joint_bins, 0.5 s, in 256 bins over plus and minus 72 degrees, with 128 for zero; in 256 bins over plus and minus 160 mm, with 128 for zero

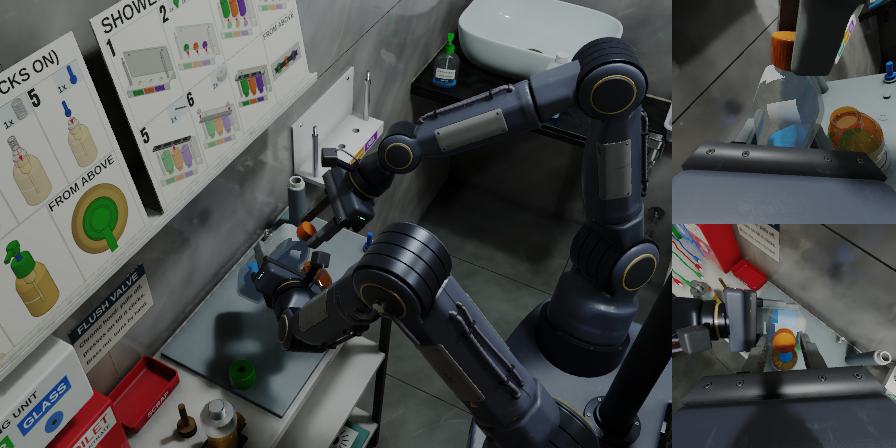R joints -51 28 -32 101 14 23 143, 535 8 251, 54 37 -76, 68 -72 12, 46. L joints -17 43 -19 109 126 49 -21, 596 35 176, 69 -67 -25, -64 -42 -64, 56. Torso joints 541. Base. Camera 100 729 1098, 34 -63 -70, -88 -48 1

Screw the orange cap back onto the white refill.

125 117 124 134 125 131 127 106 128 128 128 128 128 128 128 119 128 128 128 128
